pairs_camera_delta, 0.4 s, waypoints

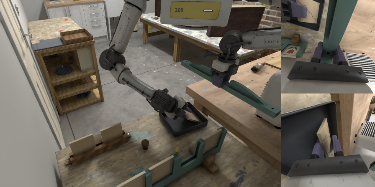R 211 89 840, 73 34 59, 58 -77 -26, 26. L 339 -49 756, 3 81 58, 87 -31 39, 32. Base. Camera 1443, -2 -81 -58

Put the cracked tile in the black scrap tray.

R: position x=+0 y=+0 z=+0 rotation rx=+0.0 ry=+0.0 rz=+0.1 grip=+52 | L: position x=+0 y=-1 z=+0 grip=-32 | base forward=+0 left=+0 turn_left=+0.0
